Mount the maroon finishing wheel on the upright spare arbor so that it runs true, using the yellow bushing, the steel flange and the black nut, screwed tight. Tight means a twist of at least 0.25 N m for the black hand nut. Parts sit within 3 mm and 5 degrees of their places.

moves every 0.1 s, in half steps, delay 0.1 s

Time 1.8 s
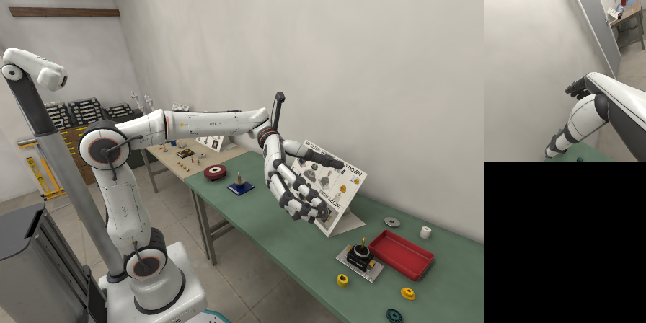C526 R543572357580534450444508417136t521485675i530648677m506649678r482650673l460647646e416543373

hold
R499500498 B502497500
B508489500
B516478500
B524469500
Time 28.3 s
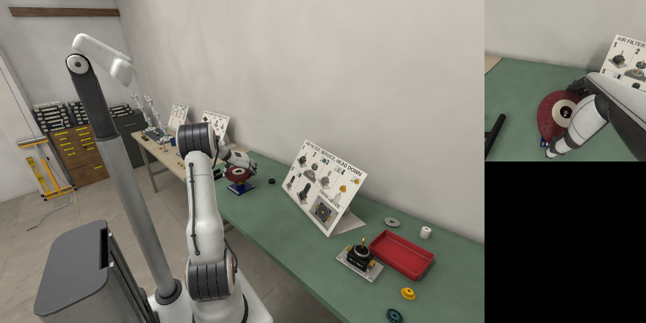C526 R481655526487593535594501533136t521484674i531651676m505649678r482644673l461643648e465554392

R501498497
hold
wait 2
R495510498501500493500
R492520497503500486500
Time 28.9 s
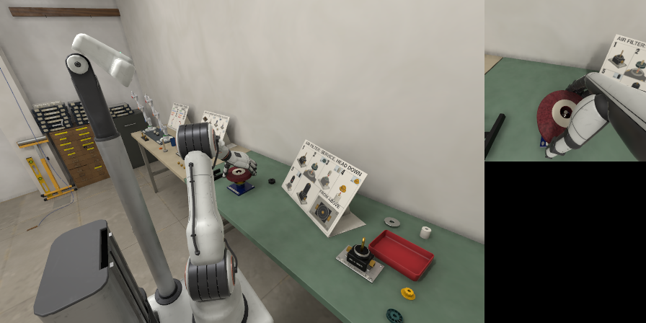C526 R481655526487593535594501533136t521484674i531651676m505649678r482644673l461643648e465554392

R492518497504500488500
R497506499
R504500498501500497500t497532504i497472506
R508500499
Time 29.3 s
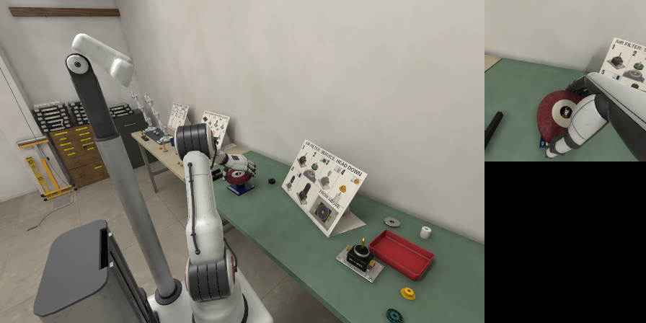C526 R480658526494593537594493533136t521484674i531651676m505649678r482644673l461643648e463555394

R506502498499500503500
R504502498
R504502498499500507500
R503502497497500510500
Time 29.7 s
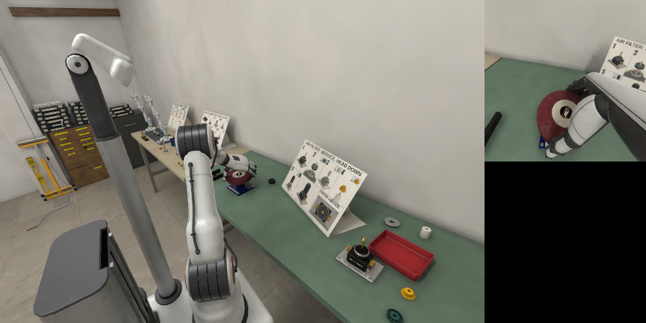C526 R481659526493593536594494533136t521484674i531651676m505648678r482644673l461643648e464555395

R501500497499500507500
hold
hold
hold
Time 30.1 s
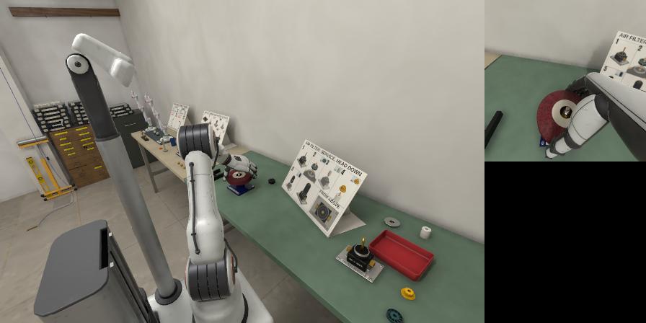C526 R481660526489593535594499533136t521484674i531651676m505648678r482644673l461643648e465555395

R501510497501500502500
R502522499500500504500
R502522499t497531504i496472506
R501512497
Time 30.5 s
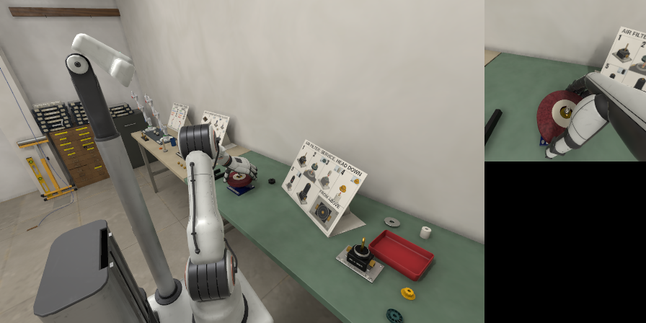C526 R481664526487593535594501533136t521484674i531651676m505648678r482644673l461643648e465556396

hold
hold
R499502498500500500500
hold
Rt497522504i497479505m502487501r501495501
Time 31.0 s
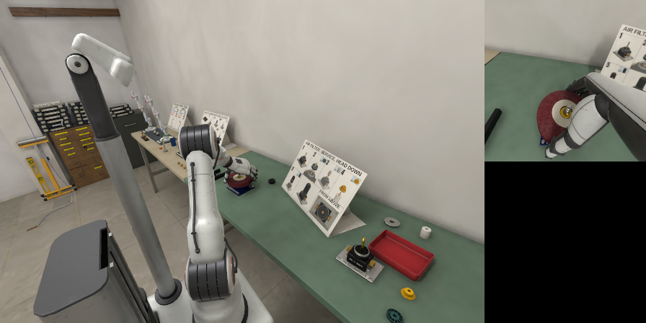C526 R481664526487593535594501533136t521484674i530651676m505648677r482644673l461643648e465556396

Rt499508502i499493502m501496501r500498500
Rt500499500i500501500m500501500r500501500
Ri500502499m500502500r500502500l500501499
R498500496t500499500i500502499m500502499r500502500l500502499
Ri500505498m500502499r500503500l500503498
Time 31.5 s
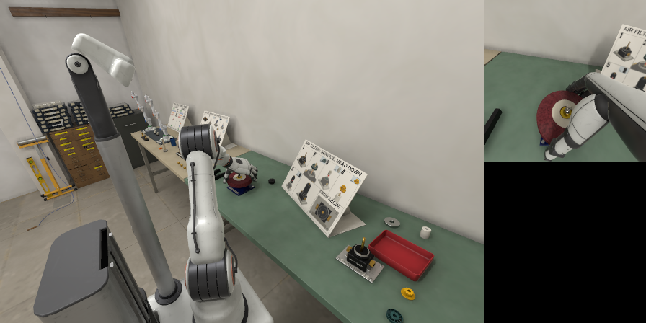C526 R481664526487593535594501533136t522480674i531653675m505650678r482645673l461642649e465556396

R498500496t500497499i499507496m500505497r500507499l499509495
R499486498t500491495i499512490m500510494r500513494l501508495
R501466497t499485491i499508491m500513491r500515492l500514491
R501448497t502488491i500512489m501512492r501510493
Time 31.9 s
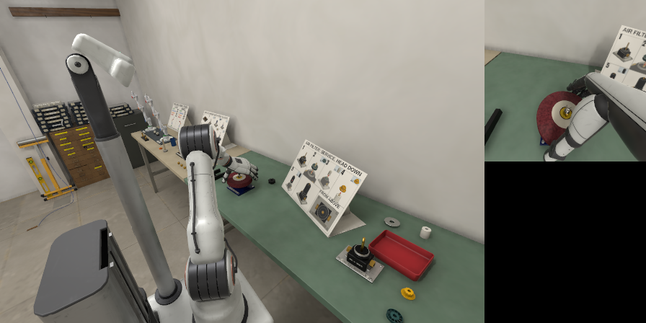C526 R481661526487593535594501533136t522470669i530662668m505660671r482658667l462650644e465555395

R501440497t498496496i500507495m501506496r500509494
R499448498t500501499i500503499l499507495
R499462498i500497502l499506495
R499482498i500497502
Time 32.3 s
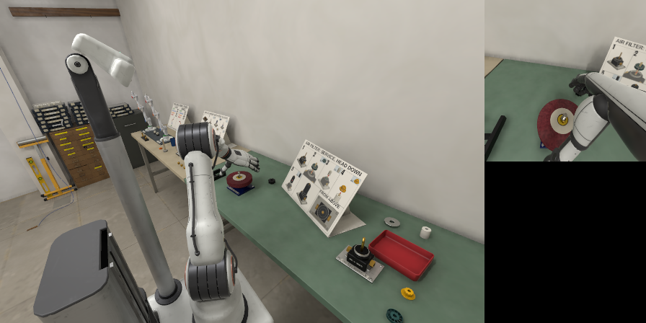C526 R481651526487593535594501533136t522467665i530668664m506666667r482667662l461660637e465553391

R501492497
hold
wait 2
Rt500502502i499498503m500490502r500497501
Rt502506505i496492506m499454500r499474504l500491506
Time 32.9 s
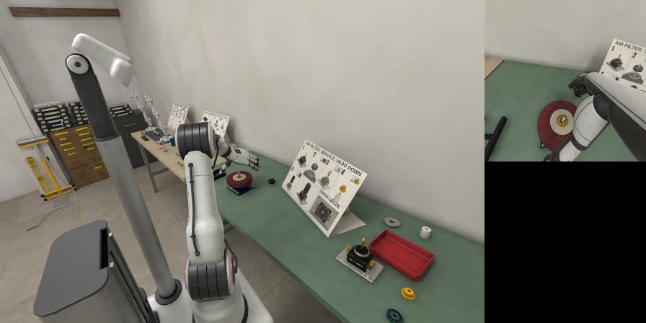C526 R481650526487593535594501533136t522467665i530666665m506666667r482667662l461661636e465553391

Rt501512508i493484510m501411472r501415488l503448516
Rt503515509i493483509m503413443r503399452l508405491
Rt499512506i496490505m503448444r504428432l509409446
Rm502485472r502474452l506452435
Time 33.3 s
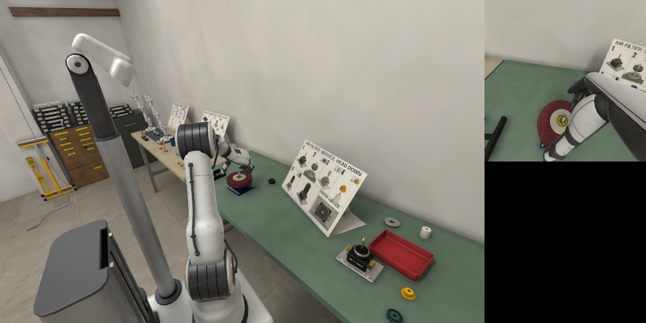C526 R481650526487593535594501533103t524482675i522648676m508565617r484561618l468564627e465553391

Rt498502501m501497490r501496482l501490460
Rm500499495r501500497l500501488
Rr501500497l501501496
Rr500500497
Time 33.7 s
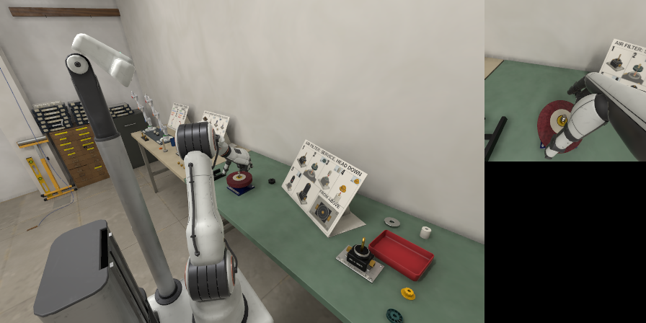C526 R481650526487593535594501533100t522484675i522648676m509562606r486557598l470555586e465553391

Rm500500499r500500497
Rr500500497
Rr500500497
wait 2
Rr500500499
Rt499505502i499494502
R503482497500498500500t499510502i499487502
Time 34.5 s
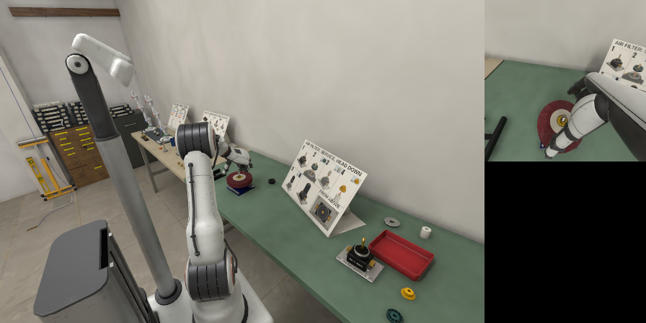C526 R481650526487593535594501533098t522485676i522647677m509562606r486557594l470555585e465553391

R506460493499496498500t500514501i500483501
R515432490498494496500t500511500i500488500
R521410487498490494500t500509499i500491499
R527398482498488494500t500511500i500489500
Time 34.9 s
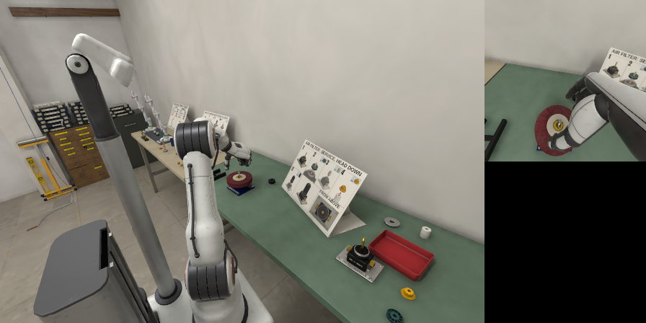C526 R484636524488593534593499538073t521501677i521629678m509562606r486557594l470555585e467550385

R532398478496488495500t500512500i500488500
R540402475496488495500t500512500i500487498
R545406473498488494500t500511500i500488492
R552408468498488494500t500509498i500495497
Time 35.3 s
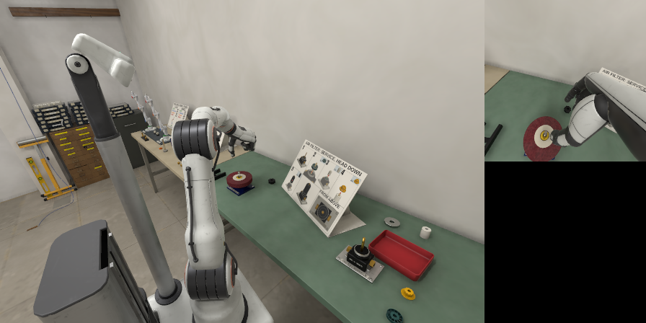C526 R491617520488594531589496545053t522514677i521614677m509562606r486557594l470555585e468548378

R557414464496490495500t500509492i500497495
R562418462498490494500t501506498i501494497m500500499r500500499l500500499
R566424460498488494500t500496503i500499499m501500500l500500499
R571430456496488495500t500497504i500501500m500500501l500500501
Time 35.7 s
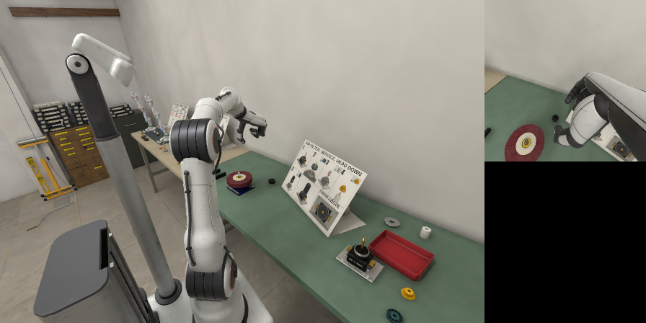C526 R506597511490596528584493554040t522523674i522606670m509562605r486557594l470555584e471545369

R574436453496490495500i499503500m500500501l500500501
R577444451498488494500t500503497
R581448450498488494500t500505494i500499500
R587454448498490494500t501513499i502489498m500500497r500500498l500500498
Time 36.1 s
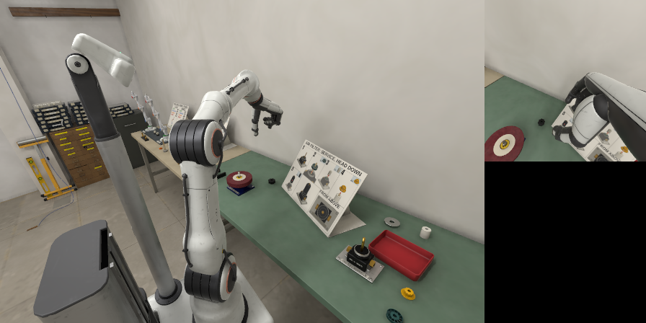C526 R522586502490596525579492561042t522522674i521609670m509562606r486557593l470555585e472544365

R586460446498490494500t499499500i500500499m500500499r500500501l501500500
R588468445499488492500t499498497i500503500r500500501
R589474442501488491500t497494496
R589482442503490492500t500498496m500500501
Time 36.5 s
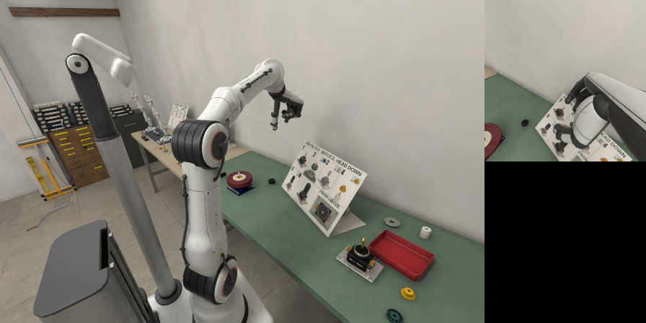C526 R541578491493597523573489568038t522525671i522608670m509562605r486557594l470555585e475544362

R589486442503490490500
R591494443500490489500t501500499
R591502443501490491500
R590510444499490492500
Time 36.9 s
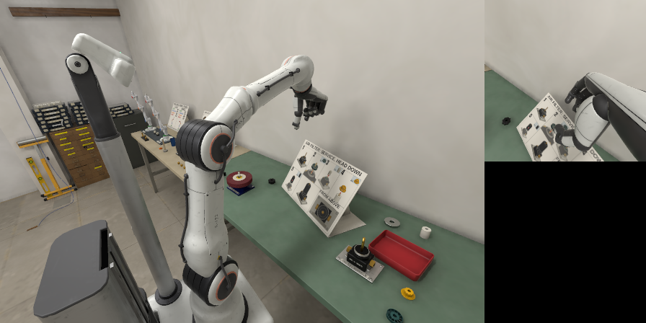C526 R564576478497597524565484575040t522524668i522608670m509562605r486557594l470555585e479544361

R591512442498490490500
R590520444498490490500
R588526445498490490500
R586532446498490490500
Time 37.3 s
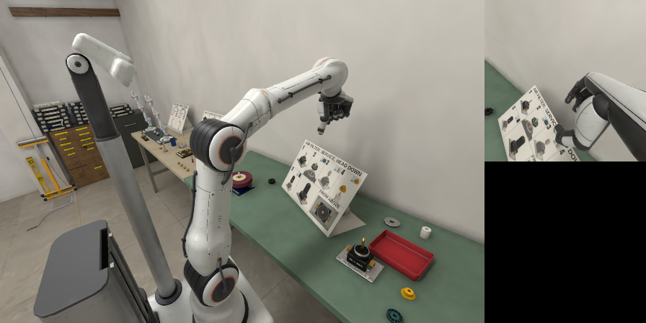C526 R585581466502597522557481580040t522524668i522608670m509562605r486557594l470555585e486546362

R584536447496490491500
R580544448494490491500
R577552451495490493500
R578556453495490493500
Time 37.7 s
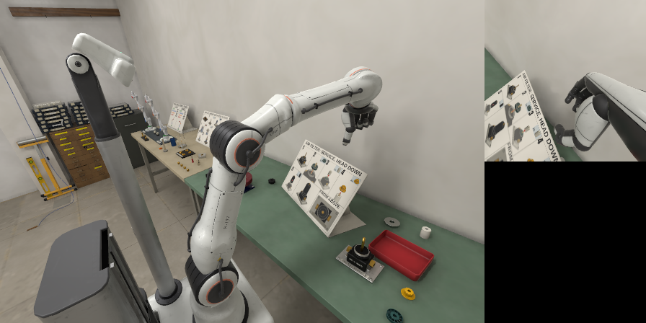C526 R601589456506598520549480585040t522524668i522608670m509562605r486557594l470555585e494548364

R574560455494490496500
R571566456492490497500
R566570460492490497500
R561576464491490499500
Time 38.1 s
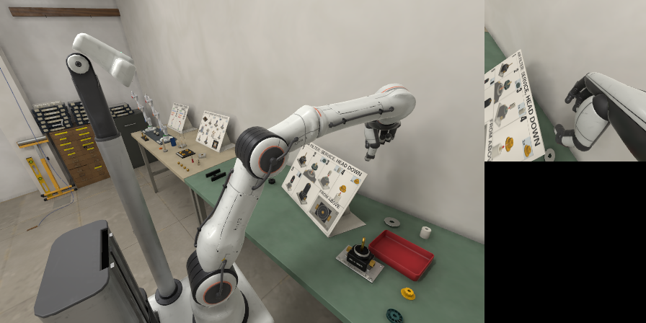C526 R618603446507599515541483590040t522524668i522608670m509562605r486557594l470555585e507554365

R557580466491488499500
R554586467491488499500
R550588469492490501500
R545592473493490503500
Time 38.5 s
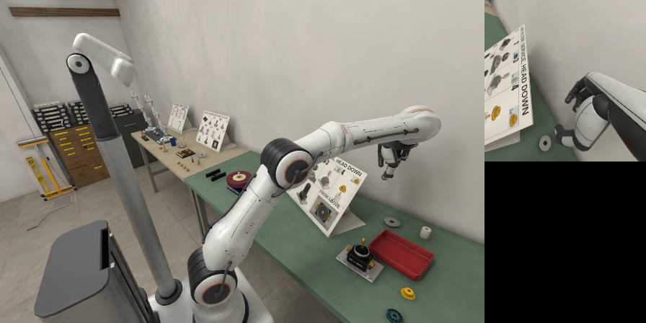C526 R631622439505599509533490594040t522524668i522608670m509562605r486557594l470555585e521563367

R540594477493488503500
R536598481493488503500
R530598484493490503500
R524600486494492502500
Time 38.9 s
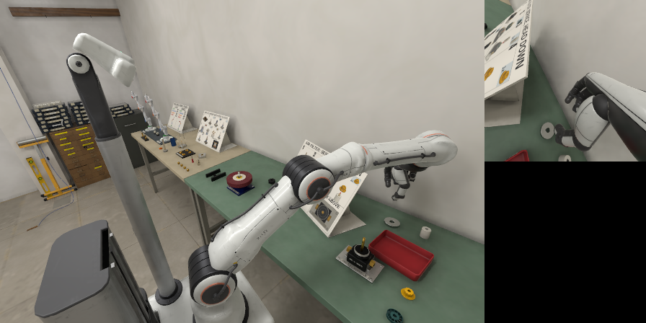C526 R640647434501600503523497597040t522524668i522608670m509562605r486557594l470555585e537580369

R521600487496494502500
R515584490498496501500
R510558494497498499500
R505528496
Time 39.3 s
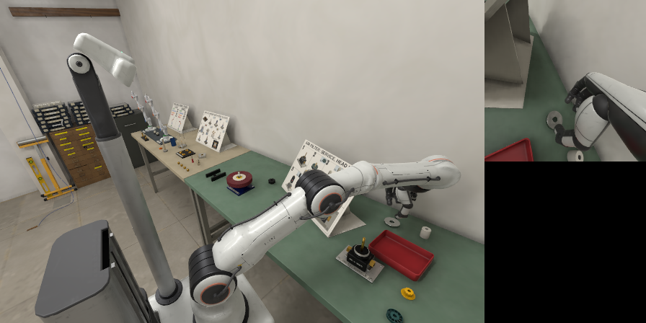C526 R644665431500600500520500598040t522524668i522608670m509562605r486557594l470555585e543590370

R499510498
hold
hold
hold
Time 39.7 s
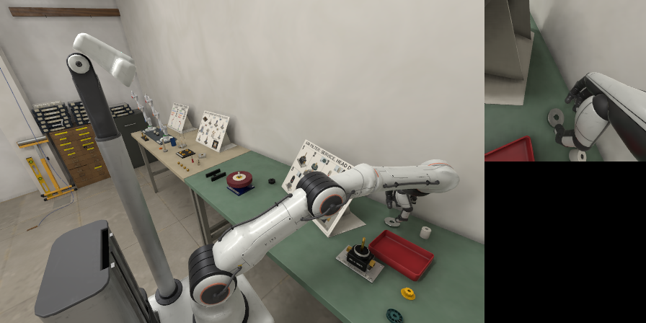C526 R644667431500600500520500598040t522524668i522608670m509562605r486557594l470555585e543590370

hold
hold
R496498502
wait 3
R499518498
